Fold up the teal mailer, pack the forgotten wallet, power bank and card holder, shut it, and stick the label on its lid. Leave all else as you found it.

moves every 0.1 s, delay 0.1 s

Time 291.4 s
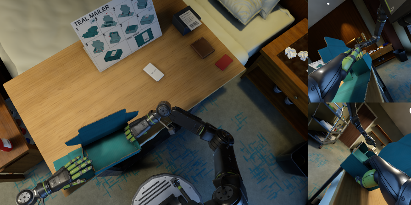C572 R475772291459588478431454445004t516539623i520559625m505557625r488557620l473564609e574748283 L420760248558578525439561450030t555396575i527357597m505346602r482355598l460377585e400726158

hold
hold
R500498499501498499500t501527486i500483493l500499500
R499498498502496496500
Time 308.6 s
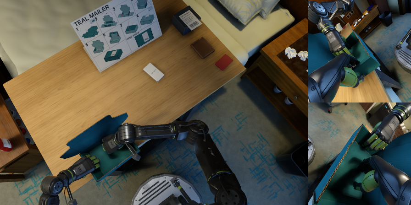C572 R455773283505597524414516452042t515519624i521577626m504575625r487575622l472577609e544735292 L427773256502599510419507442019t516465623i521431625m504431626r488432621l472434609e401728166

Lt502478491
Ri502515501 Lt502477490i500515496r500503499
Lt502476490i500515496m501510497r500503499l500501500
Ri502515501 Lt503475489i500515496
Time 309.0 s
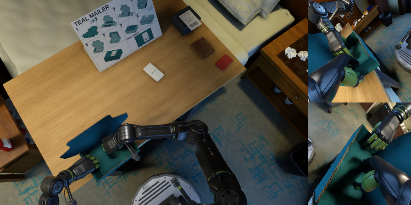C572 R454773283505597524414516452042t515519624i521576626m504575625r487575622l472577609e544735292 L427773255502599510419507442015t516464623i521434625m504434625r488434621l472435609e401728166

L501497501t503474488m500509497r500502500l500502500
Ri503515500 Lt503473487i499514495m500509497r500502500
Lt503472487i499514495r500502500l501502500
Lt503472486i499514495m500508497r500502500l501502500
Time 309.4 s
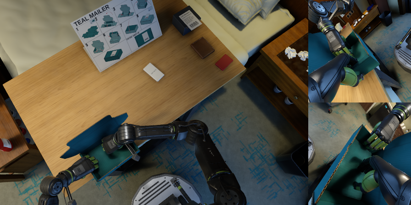C572 R454773283505597524414517452041t515519624i521575626m504575625r487575622l472577609e544735292 L426773255502600510419507441004t516460622i521441623m504440624r488437621l472437609e401728165

Ri502515501 Lt503472486m500507498r500502500l500502500
Lt503471485i500513496r500502500l500502500
Lt504470484m501508497r500503499l500502500
Lt504468483i499515495m501509497l500502500
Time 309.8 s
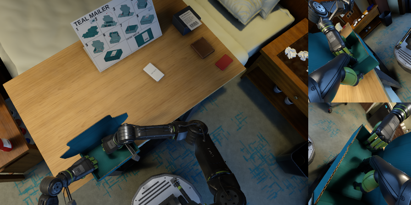C572 R454773283505597524414517452041t515519624i521575625m504575625r487575622l472577609e544735292 L426773255502600510419507441004t516459622i521441624m504441624r488439621l472440609e401728165

Lr500503500
Ri502514501 Li499514494r500502500l500503499
L503496503t504468482m500508496
Lr500503499
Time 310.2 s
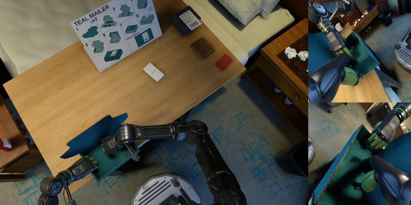C572 R454773283505597524414517452041t515519624i521575625m504575625r487575622l472577609e544735292 L426773255502600510419507442003t516460623i521442624m505441625r488441621l472441609e401728165

Ri502514502
hold
Ri502513502
L503497502502500498500t503472486i499511496m500507497r501502500l501501500
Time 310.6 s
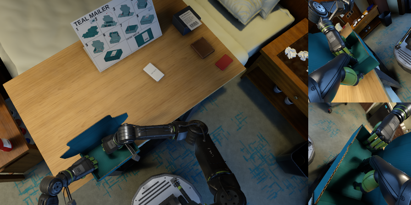C572 R454773283505597524414516452041t515519624i521575626m504575625r487575622l472577609e544735292 L426773255502600509419507442004t516460623i521442624m504442624r487441621l472441609e401728166

L502499502505501493500t502477489i499508497m500506497r500501500
L502501501508501488500t501480491i499506498m500504498
Ri502513500 L501503501510501486500t501483492i500504498
L501505501511501486500t501484494i500503499m500503499
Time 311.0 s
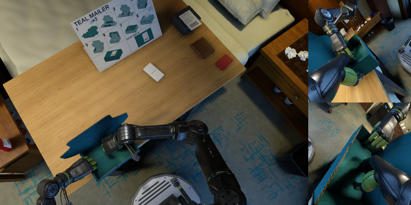C572 R454773283505597524414516452041t515519624i521575626m504575625r487575622l472577609e544735292 L426773255513598517420520444004t516461623i520441624m504442624r487441621l472440610e401730163

L501506501510501486500t501486494
L501508501509501487500t501487495i500503499r501501500l501503499
L501511501507500490500i500502499m500503498
Ri503512501 L501513501505499492500t501487496m500501499l501504499
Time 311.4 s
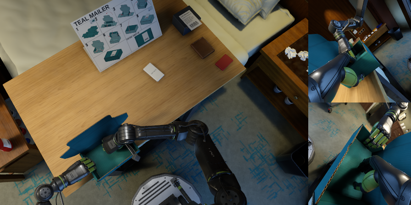C572 R454773283505597524414517452041t515519624i521576625m504575625r487575622l472577609e544735292 L426773255530591530424541450006t516462622i521440624m504442625r488441621l472437610e404735160

Ri503511501 Li500503500l501504499
Ri503510501 Li500507498m501502499l501504499
Li500508498l500503499
Ri503509502
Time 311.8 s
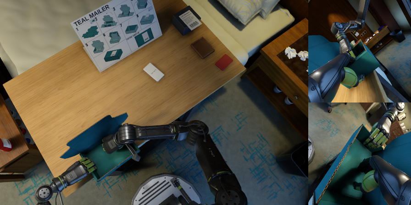C572 R454773283505597524414516452042t515519624i521576625m504575625r487575622l472577609e544735291 L426774255532589532425544451009t516463623i521438624m504441624r488441621l473435609e405737160

R504508501t500491500i504519500m500509500r500509500l500509500 L502510501t501481494i500510498m500504499r500502499l500502500
R504488501t500479500i504533497m500520500r500521500l501517499 L502506501t503471487i499515495m500507497r500503499
R503467500t500472499i505543490m500524501r500524501l500522495 L502502501t503469486i499516495r500504499
R502450501i503532490m500521500r500521499 L503498501502500497500l500503499
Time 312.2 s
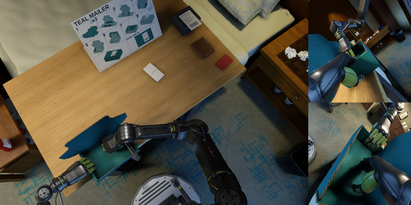C572 R455769283507597525414519452073t515506625i524599625m504588626r487589622l472591609e544734292 L425774255532589531426544450005t516461622i521441624m504442624r488441621l473436609e405737159

R507447504i498506499r500511499l500509496 L503494500i500516494m500509496r500504499l500502499
R520453509i496492505 L502494499i500518493
R533462517500502500500t499490498i496486507 Lm501511495r500505498
R543474527499508502500t497481495i498490504 Lt502476487i498520493m501511496r501506498
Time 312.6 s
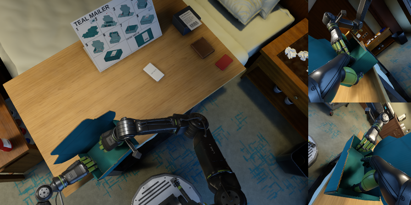C572 R459750284508597525414519452084t518509627i522612622m504604625r487604622l472602603e543726296 L428771257536587533427549452003t517454621i522435626m504437626r487439622l473438609e405737159

R550482534497514505500t495468493 L494506498498499503500m501514494r501508497l500501500
R501499500500500500500t492465495i500487503m500481501r500479501l500488505 L501499500500500500500t502482490r501509497l500503500
R487504491502494497500t488469496i500477502m500476500r500478501l500481506 L500496498l501503500
R490502489500496499500t496507497m500478499r500482500 Lt502476486i500519493m500510495r500504499l500502500
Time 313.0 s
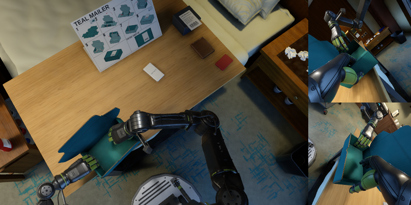C572 R465747287507597523412517456088t514493625i521598626m504594626r487593623l472596606e552725299 L430769258535588533426548453002t518455622i520436626m505439626r488441621l472437609e405737161

Rt501521499i500487499r500491499 L500499499t501474485m500508496r500501500
R502500499t503515500i500494499l500495500
Rt503514500l500497500
Rt503515500 Lt500476486l500502500
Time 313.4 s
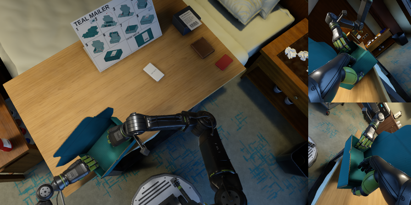C572 R466747288507597524412517457059t513505624i521580626m504579625r487580622l472582609e550725298 L429769257537587534427549453002t518455622i520436626m504439626r488442622l472438609e406738160

Rt503516500
Rt503517499
R500495498t504507500i500510499m500510500r500510500l500508500
R504477500t504492502i500522500m500522500r500520500l500516497
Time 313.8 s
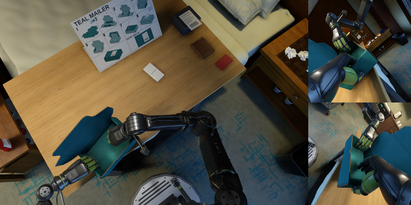C572 R466747288508597524412517456056t513509624i521579626m504579625r487580622l472582609e550725298 L429770257537587534427549453002t518456621i520437626m504440625r488442622l473440609e406738160

R510462505t504485501m500524500r500524500l500517495 Lt500473484m500507497l500501500
R522463513t502482499
R534475519499501501500t499488498i500505499l500507496 L502498503499501501500
R540487523498504502500t498494498l500504498 L503496514497504505500
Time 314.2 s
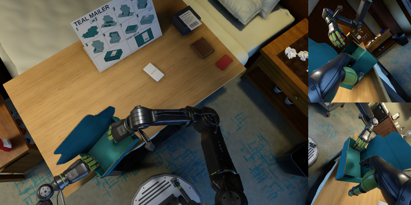C572 R472734292507597523412517456094t518494625i521601626m503603625r487604622l472600604e552719301 L429769258537587534427550453002t518454621i520436626m504439626r488441622l473441609e406738160

R541495525498508503500l500502499 L506495526494507508500
R540499524497512505500t499500500i500501500l500501500 L510496531492508509500
R539499523496514506500 L513497531492509509500
R539499522495515507500 L515497529492509509500
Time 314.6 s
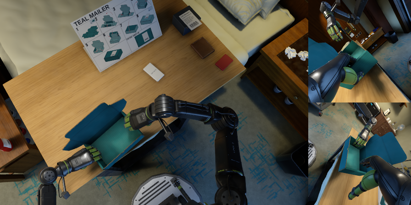C572 R489732302503598519406509468096t515490624i521603625m503604625r487605622l472603603e571719301 L432769268530593521418537457002t518454621i520436626m504439626r488441622l473441609e405735175

R539499522496516507500 L516497529493508509500
R539499522496516506500 L515498529496505506500
R539498523496516506500e549489482 L514498529499502503500
R539498523496515507500 L514498528e513492530
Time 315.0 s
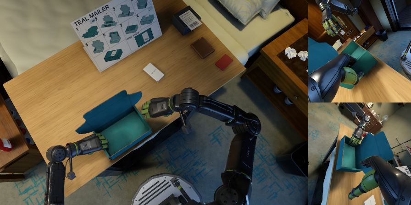C572 R505731312497599512400498491096t515490624i521603625m503604625r487605622l472603603e592718295 L438768281522597510410525463002t518454621i520436626m504439626r488441622l473441609e410731195

R538498521496515507500 L514498527
R538499521496516507500 L513498528
R539499522496516507500 L513500527
R539499522496515507500 L512505524
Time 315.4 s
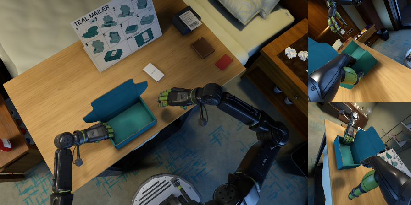C572 R522731321488599507402487514096t515490624i521603625m503604625r487605622l472603603e613710285 L444768294522597510410524463002t518454621i520436626m504439626r488441622l473441609e416727208

R535498519496514506500 L509510519
R520498511498509503500 L504507510
hold
hold
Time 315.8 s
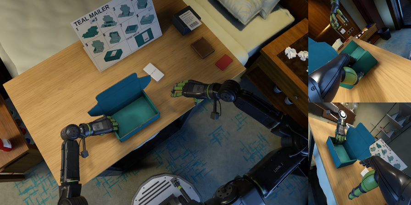C572 R533731328482598505407482531096t515490624i521603625m503604625r487605622l472603603e624691275 L448772300522597511410524463002t518454621i520436626m504439626r488441622l473441609e424726217

L500499498
Lt499473484i500520493m501508497r500501500l500501500
hold
hold
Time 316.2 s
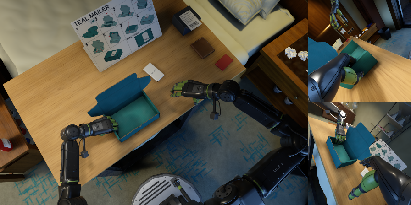C572 R533731328483598505407482531096t515490624i521603625m503604625r487605622l472603603e624691275 L448772300522597511410524463002t518454621i521436626m504439626r487441622l473441609e424726216

hold
R499498498 L500499497
R499498497 L500498496
Lm500507498l500502500
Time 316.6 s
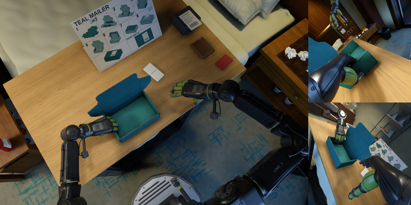C572 R533731328483598505407482531096t515490624i521603625m503604625r487605622l472603603e624691275 L448772300522597511410524463002t518454621i521436626m505439626r487441622l473441609e423726216

hold
R500499499
hold
Lm500507497l501502499
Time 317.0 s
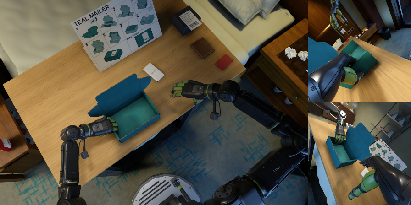C572 R533731328483598505407482531096t515490624i521603625m503604625r487605622l472603603e624691275 L448772300522597511410524463002t518454621i521436626m504439627r487441622l472442609e423726215

L500499499
L500500499t499480489i500514495m500505498r500501500
Lt499494498i500504499m500501500l500501500
Lt500501500i500499500m500499500r500499500l500498500
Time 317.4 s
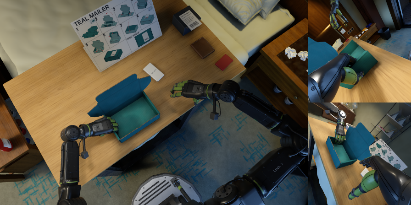C572 R533731328483598505407482531096t515490624i521603625m503604625r487605622l472603603e624691275 L448772300522597511410524463003t518455621i521435626m504439626r487441622l473442609e423726216

L499499498t500503500i500497500m500497500r500496500l500496500
Lt499506500i500495500m500495500r500492500l500495500
Lt498517502i500491499m500491499r500491499l500491500
Lt498517502i500494499m500494499r500493499l500491500
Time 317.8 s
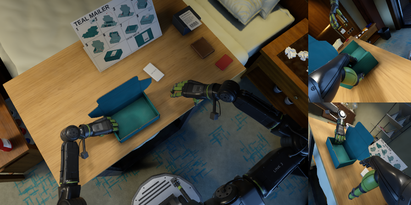C572 R533731328483598505407482531096t515490624i521603625m503604625r487605622l472603603e624691275 L448772300522597511410524463012t518460622i521431626m504434627r487435622l473437609e423727215

L500499499t498513502i500500499m500497499l500492500
Li500504500
Lt499502501m500501500
hold
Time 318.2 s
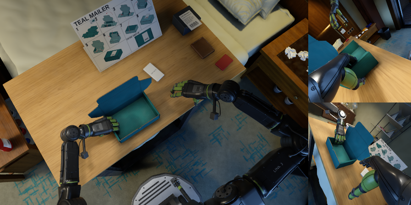C572 R533731328483598505407482531096t515490624i521603625m503604625r487605622l472603603e624691275 L448772300522597511410524463031t515475624i521429625m504430626r487430621l473428609e423727215

hold
L500495498500499501500
L501480497500494503500
L501464496501489505500
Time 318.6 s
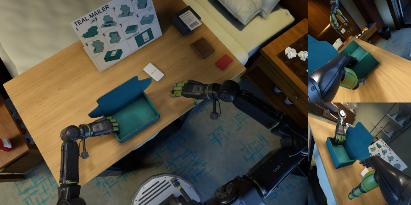C572 R533731328483598505407482531096t515490624i521603625m503604625r487605622l472603603e624691275 L448770300520597511411523462030t515475624i521430625m504431626r487430621l473428609e423726215

L502456495502487505500e476486482
L503461495502487505500
L502477497
L501492499500498500500
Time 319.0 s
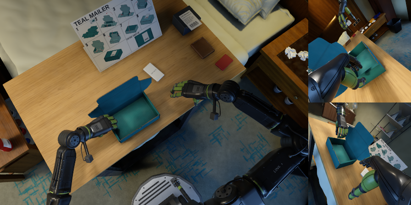C572 R533731327483598505407482531096t515490624i521603625m503604625r487605622l472603603e624691275 L448754298510598516417518447030t515475624i521431625m504431626r487430621l473428609e413722208

hold
hold
hold
L498499497
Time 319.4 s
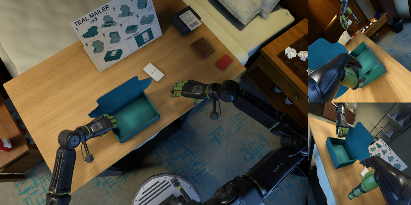C572 R533731328483598505407482531096t515490624i521603625m503604625r487605622l472603603e624692275 L448753299511598516418518446030t515475624i521431625m504431626r487430621l473428609e413721208

L491497497
L485497498
L488502498
L495508498
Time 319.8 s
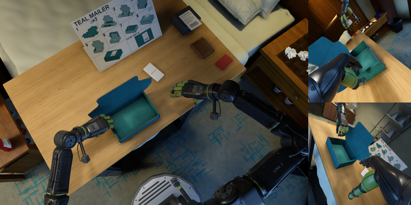C572 R533731328483598505407482531096t515490624i521603625m503604625r487605622l472603603e624691275 L444753298511598516418518446030t515475624i521431625m504431626r487430621l473428609e412721207

L499511499
L501512499
L501513499
L500512499
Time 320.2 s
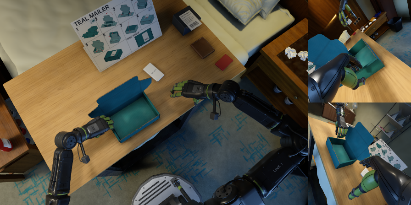C572 R533731328483598505407482531096t515490624i521603625m503604625r487605622l472603603e624691275 L444758298511598516418518446030t515475624i521431625m504431626r487430621l473428609e413723206

L500507499
hold
hold
L499508498
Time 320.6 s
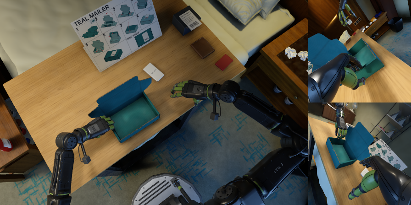C572 R533731327483598505407482531096t515490624i521603625m503604625r487605622l472603603e624692275 L444759298512598517418519446030t515475624i521431625m504431626r487430621l473428609e414724206

L498509498
L498510498i500499501
L499511498
L499512498
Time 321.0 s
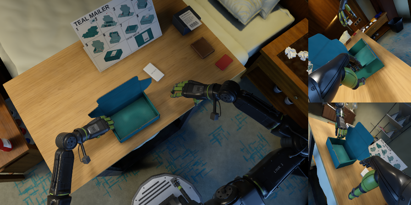C572 R533731327483598505407482531096t515490624i521603625m503604625r487605622l472603603e624692275 L444760298512598517418520447030t515475624i521431625m504431626r487430621l473428609e414724206

hold
Li500499502
hold
L498511498
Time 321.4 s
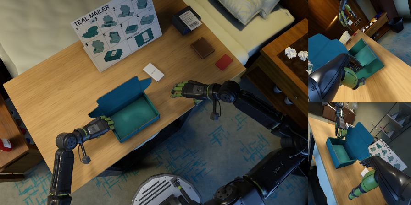C572 R533731327483598505407482531096t515490624i521603625m503604625r487605622l472603603e624692275 L444760298513598518418520447029t515475624i521431625m504431626r487430621l473428609e414725206

hold
L498508498t500505500i501493501m500495500r500495500l500495500
L499493495498498502500t500517500i501479500m500484500r500483500l500484500
L499476492498496502500t500525500i501468498m500477500r500481501l500479498
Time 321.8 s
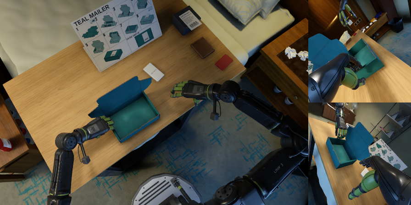C572 R533731327483598505407482531096t515490624i521603625m503604625r487605622l472603603e624692275 L444760298512598517418519446034t515478624i521429626m504428626r487427622l473425609e414724206

L499467489499490501500t500520500i500476498r500483500l500485498e484484487
L499472485499485500500i499492499m500489500r500490500e482487480
L500480482499482499500i499503500m500496499l500497499e484494477
L499483481499482499500l500498499e486495477
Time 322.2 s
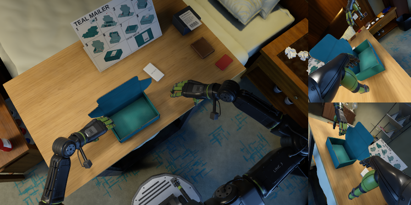C572 R533731328483598505407482531096t515490624i521603625m503604625r487605622l472603603e624691275 L444749293509598516428518433081t515500625i521402625m504406626r487407622l472406608e408720201

L499485480499482498500
L499487479499482498500
L499489478499482498500
L499489477499482498500
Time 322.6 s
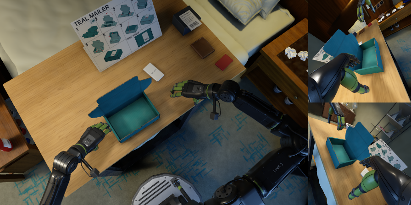C572 R533731328483598505407482531096t515490624i521603625m503604625r487605622l472603603e624691275 L443743285507598517449518416080t515501625i521406625m504406625r487406622l473407608e402718190

L499488477499482498500
L499489479499483499500
L499493487500489499500
L500497495500496500500
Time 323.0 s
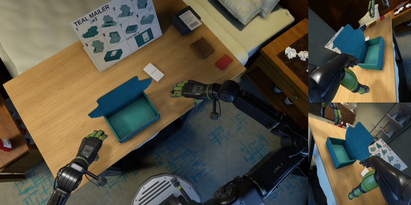C572 R533731328483598505407482531096t515490624i521603625m503604625r487605622l472603603e624692275 L443738276505598517471518406080t515501625i521406625m504406625r487406622l473407608e398716182

hold
L500499499
R499499499500499500500
R494504501501492499500
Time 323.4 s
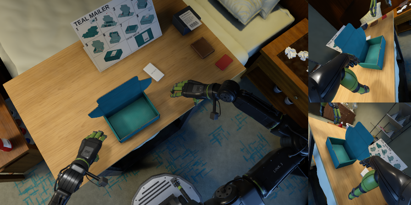C572 R533731328483598505406482531096t515490624i521603625m503604625r487605622l472603603e624692275 L443738276504598517473518405080t515501625i521406625m504406625r487406622l473407608e398716181

R489509505502485498500
R486512508502482497500
R484512508502482497500
R483512507502481497500
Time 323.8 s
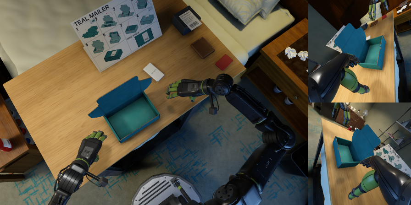C572 R528735331485599504402484510096t515490624i521603625m503604625r487605622l472603603e617708281 L443738276504598517473518405080t515501625i521406625m504406625r487406622l473407608e398716181

R483510507502482497500
R483510507502482497500
R482511506502482497500
R482511507503481497500
